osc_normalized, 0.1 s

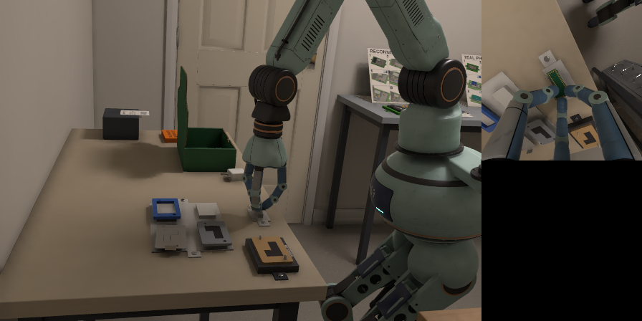R 391 207 39, 1 0 -100, -61 79 0, 12, tips 0 -14 147, 11 7 147, -13 8 147. Camera 519 1129 439, -8 -95 -32, -100 6 8

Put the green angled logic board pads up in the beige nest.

[-0.004, 0.083, 0.042, 0.010, -0.001, 0.007, 1.00, 0.000, 0.000, 0.000, 0.000, 0.000, 0.000, 0.000, 0.000, 0.000]
